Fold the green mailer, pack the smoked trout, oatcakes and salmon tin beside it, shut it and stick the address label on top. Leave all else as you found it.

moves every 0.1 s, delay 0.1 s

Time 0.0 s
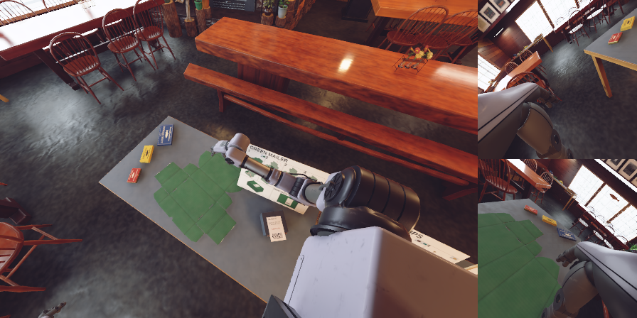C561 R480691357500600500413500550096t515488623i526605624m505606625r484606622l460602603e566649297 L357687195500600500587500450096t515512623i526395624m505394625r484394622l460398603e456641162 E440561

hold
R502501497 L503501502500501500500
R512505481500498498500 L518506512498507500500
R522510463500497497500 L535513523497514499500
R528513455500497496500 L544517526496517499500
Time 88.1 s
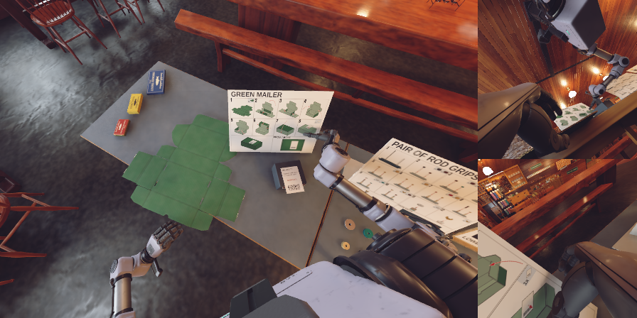C569 R595661346464556575593525526083t516469614i523567597m505569603r487564597l456622586e631624235 L441686240570529565478596481035t515478624i523429625m505428626r487428622l467427610e431641159 E475568

hold
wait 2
L500500499
hold
hold
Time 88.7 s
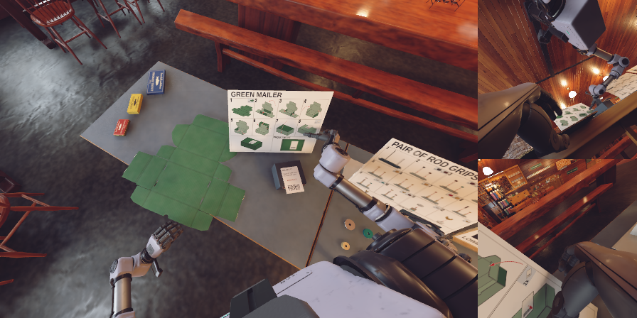C568 R596661346464556575593525526083t516469614i523567597m505569603r487564597l456622586e631624235 L441686240570529565478596481035t515478624i523429625m505428626r487428622l467427610e431641159 E475568

hold
hold
R495489493498502497500
R490479485495505495500
R487475483494507495500
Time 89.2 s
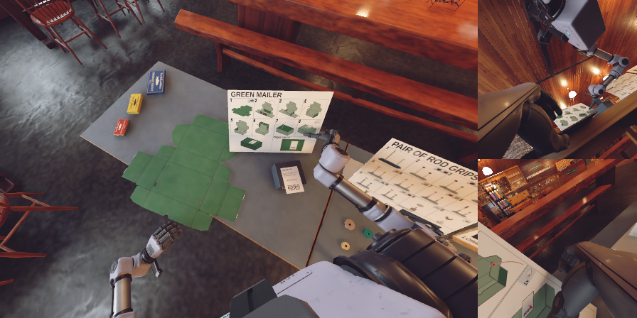C568 R595659345466557575594524524083t516469614i523567597m505569603r487564597l456622586e631625235 L441686240570529565478596481035t515478624i523429625m505428626r487428622l467427610e431641159 E475568

R487477484494506495500
R492486490496504497500
hold
hold
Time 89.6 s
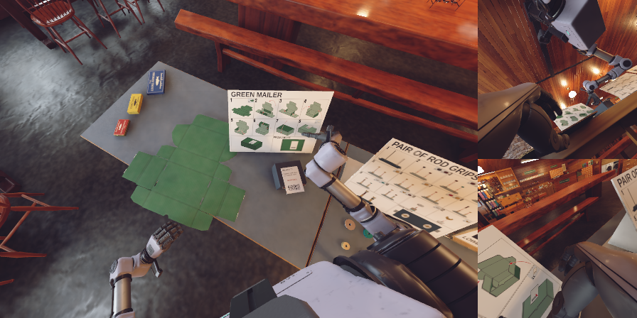C568 R591650339476565572597519515083t516469614i523567597m505569603r487564597l456622586e622633235 L441686240570529565478596481035t515478624i523429625m505428626r487428622l467427610e431641159 E475568

hold
hold
Rt515511505i500508508m500503504r500500501
Rt549543504i502527519m500519516r499510510
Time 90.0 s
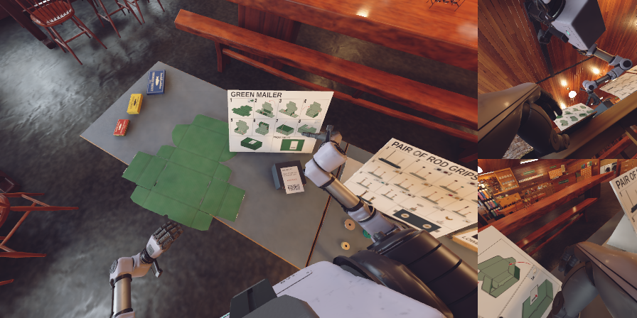C568 R591650339477565572597519514083t516469614i523567597m505569603r487564597l456622586e621633235 L441686240570529565478596481035t515478624i523429625m505428626r487428622l467427610e431641159 E475568

Rt564580488i505559511m500549518r497533519
Rt543604466i507567491m500573500r495559513
Rt498597456i505548483m500564484r494566493
Rt475563468i502518488
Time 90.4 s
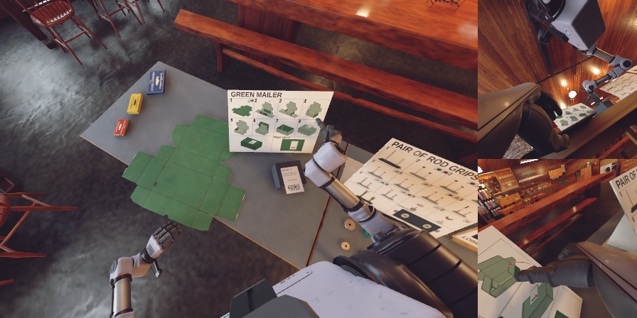C568 R591650339477565572597519514063t582540606i528621612m505616622r485595617l456622586e621633235 L441686240570529565478596481035t515478624i523429625m505428626r487428622l467427610e431641159 E475568

Rt481525488i501504496m500509492r498517490
Rt491503502i499491509m500495505r500504497
Rt495486511i496462525m500454521r502481511l502492507
Rt486473513i493430529m500409504r507431512l509461519
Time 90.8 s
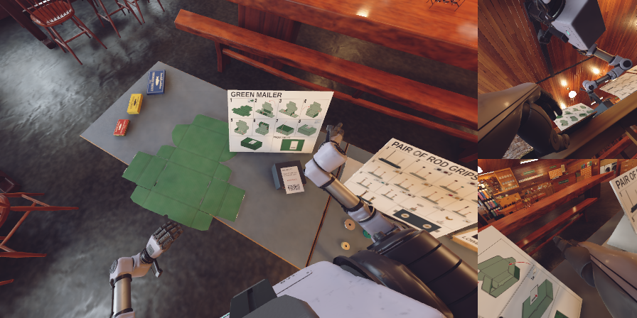C568 R591650339477565572597519514030t562600577i530640601m505649606r481639603l456622586e621633235 L441686240570529565478596481035t515478624i523429625m505428626r487428622l467427610e431641159 E475568

Rt475460508i492419516m500404467r508405479l516426502
Rt467457497i494439501m500438454r506424455l515426470
Rt473468493i497469495r502466452l509454460
Rt484482495
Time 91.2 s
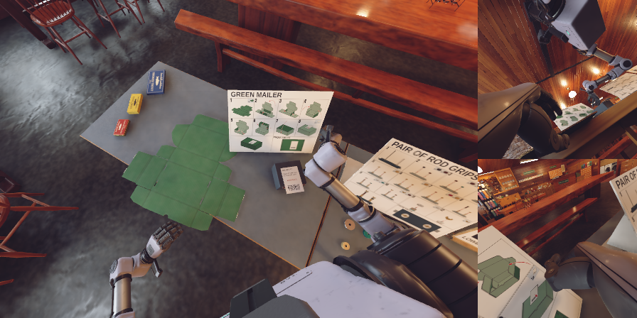C568 R591650339477565572597519514000t538563588i521557628m505547589r489545591l471550592e621633235 L441686240570529565478596481035t515478624i523429625m505428626r487428622l467427610e431641159 E475568

Rt491494493i500502501m500499494r500500492
Rt492497495i500505502m500500495r500500497l500500495
Rt493497496l500500496
R500497500r500500499l500501496 L500497500
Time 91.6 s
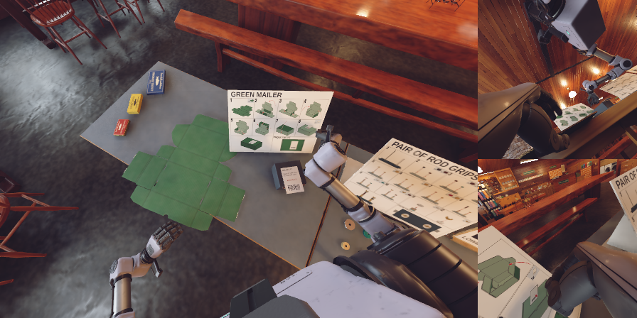C568 R591650339477565572597519514000t530546586i520538620m505543576r489540567l473537563e621633235 L441686240570529565478596481035t515478624i523429625m505428626r487428622l467427610e431641159 E475568

R500492500t493496496i501509504m500500499e499493499 L500492500e500492499
R500487500t493496495e498487498 L500487500e501486501
R500483500i500506502e498482498 L500483500e501482502
R500479500t498500498e500479500 L500479500e500479499
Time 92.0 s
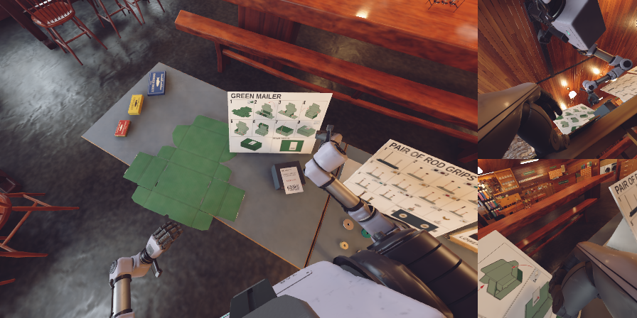C569 R591650339477565572597519514000t524543582i520544623m505543574r489540566l473538559e621633235 L441685240570529565478596481035t515478624i523429625m505428626r487428622l467427610e431641159 E475568

R500474500i500502501e503476502 L500475500e499477496
R500474500t499501499i500499500e504477503 L500474500e499478495
R500477500e502479501 L500477500e500479497
R500479500t500501499i500499500e500479500 L500479500e500479499
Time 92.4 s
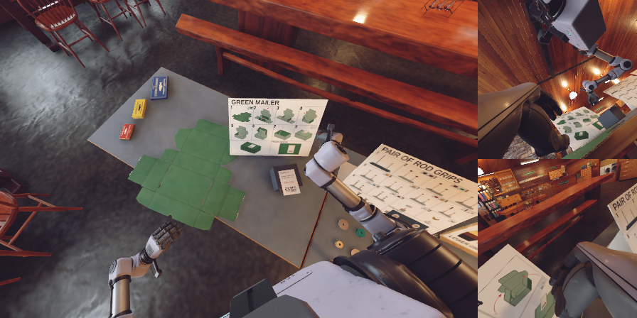C568 R590648339477565572597519514000t522542581i520548625m505543574r489540566l473538559e622633236 L441684240570529565478596481035t515478624i523429625m505428626r487428622l467427610e431640157 E475568

R500481500t499501500e499480499 L500481500e501480501
R500481500e499481499 L500481500e501481501
R500479500e500479500 L500479500e500480500
R500480500e500480499 L500480500e500480500
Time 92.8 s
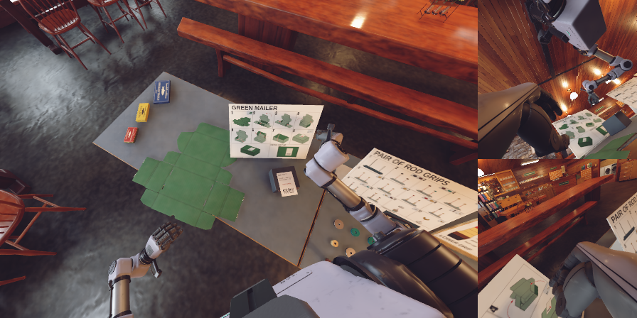C568 R590648339477565572597519514000t521543581i520546624m505543574r489540566l473538559e622633236 L441684240570529565478596481035t515478624i523429625m505428626r487428622l467427610e431640157 E475568

R500480500e500479500 L500480500e500480500
R500482500e500481499 L500481500e501481501
R500479500e500480500 L500480500e500480500
R500481500e499481499 L500482500e501481501
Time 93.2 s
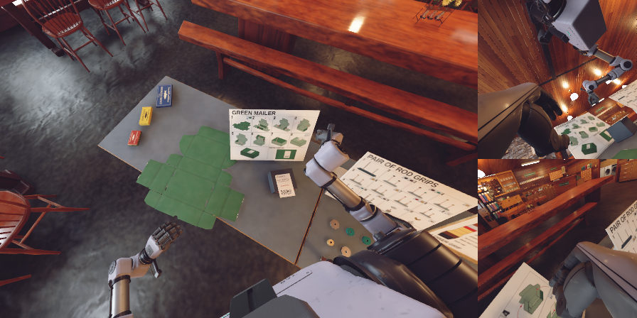C568 R590648339476565572597519514000t521544581i520546624m505543574r489540566l473538559e622633236 L441684240570529565478596481035t515478624i523429625m505428626r487428622l467427610e431640157 E475568

R500480500e500480500 L500480500e500480500
R500479500e500479500 L500479500e500479499
R500480500e500480500 L500480500e500480499
R500481500e500480500 L500480500e500481500
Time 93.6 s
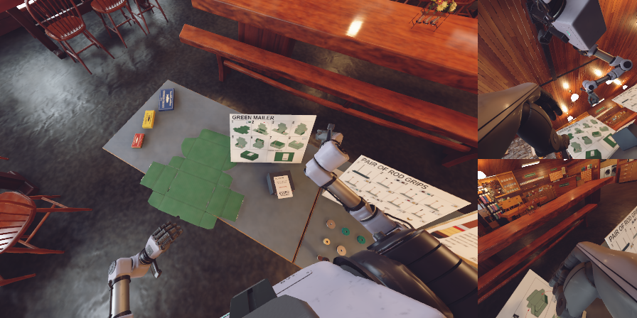C568 R590648339477565572597519514000t521544581i520546624m505543574r489540566l473538559e622633236 L441684240570529565478596481035t515478624i523429625m505428626r487428622l467427610e431640157 E475568

R500481500e500480499 L500480500e500480500
R500480500e500480499 L500480500e500480500
R500481500e499481499 L500482500e501481502
R500485501e496483496 L500486500e502482505
